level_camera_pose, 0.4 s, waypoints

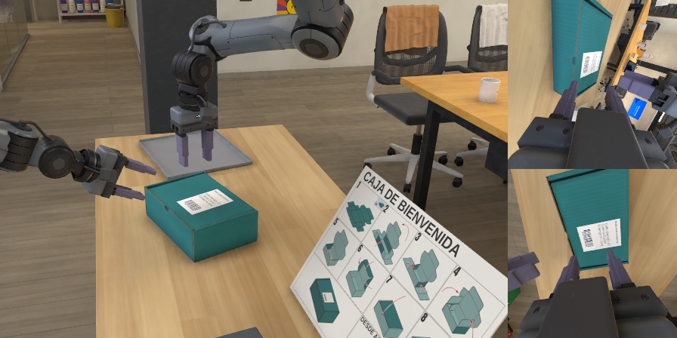R -126 503 1155, 0 100 0, 83 0 56, 50. L -234 534 1083, 72 50 49, 41 -87 28, 50. Base. Camera 706, 1 42 91, 100 -2 0
R469626539500600500583500556050 L442633521572550549541413528050 B500500500

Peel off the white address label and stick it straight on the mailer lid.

done
